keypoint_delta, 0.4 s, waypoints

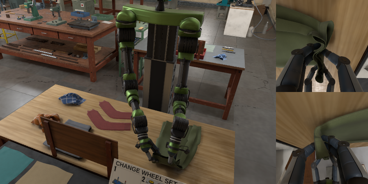R 142 981 845, 59 76 -26, 41 -1 91, 0, tips 0 -9 146, 12 6 147, -12 7 148. L 216 964 811, 0 100 0, -43 0 -90, 0, tips 0 3 143, 12 -11 147, -12 -10 148. Base. Camera 1832, 2 53 85, 100 -3 0

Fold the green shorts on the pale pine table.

R500500500t500530481i500476486m500473485 L500500500487501470515501530t500524502i500488500m500486498 B500500500
